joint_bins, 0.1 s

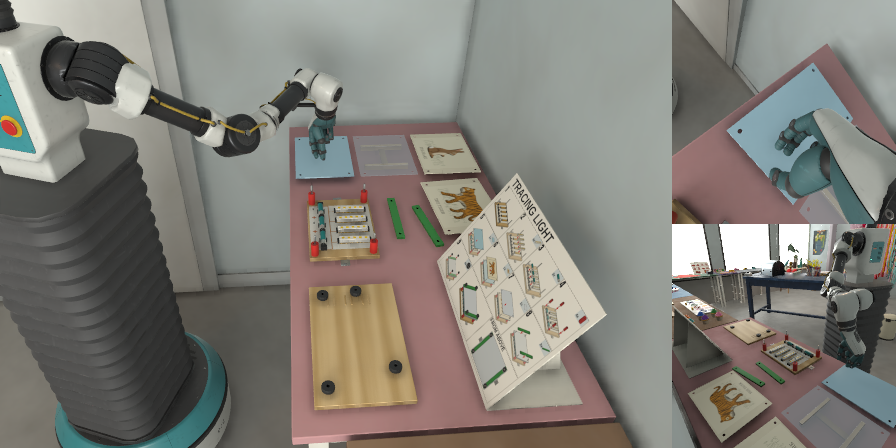R joints 35 34 63 40 -91 -50, 482 -498 84, -28 -21 -94, 76 54 -35, 23, tips 15 28 124, 23 66 125, 6 66 125, -10 40 66, -21 39 60. Torso joints 448. Base. Camera -822 -914 906, 75 21 -62, 27 -96 1

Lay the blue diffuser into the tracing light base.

134 123 121 122 125 113 62 128 128 128 128 128 128 128 128 128 128 128 128 128 128 128 128 128 128 128
